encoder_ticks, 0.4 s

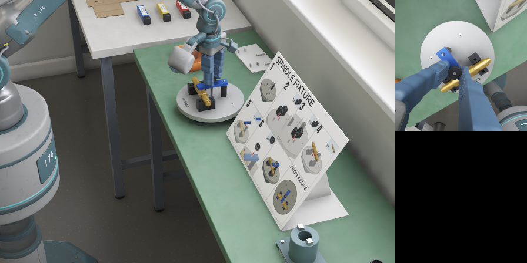R joints -28 46 84 -1 50 -123, 593 296 118, 1 -1 -100, -48 -88 1, 25. Torso joints 178. Base. Camera 756 -1378 1235, -9 78 -62, 99 12 0
1730,2573,2999,2039,2618,649,25,178,0,0,2048

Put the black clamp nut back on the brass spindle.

1722,2577,2996,2049,2621,1274,0,178,0,0,2048
